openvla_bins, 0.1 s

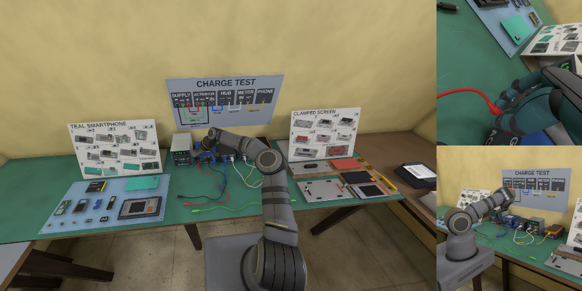R -116 93 823, -1 67 74, -99 11 -11, 5, tips 14 27 105, 22 46 105, 1 44 104. Base. Head -6 44. Camera 689, 0 -72 -70

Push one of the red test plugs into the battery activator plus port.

128 127 129 128 128 128 0 128 128 128 128 128 128 128 128 128 128 128 128 128 128
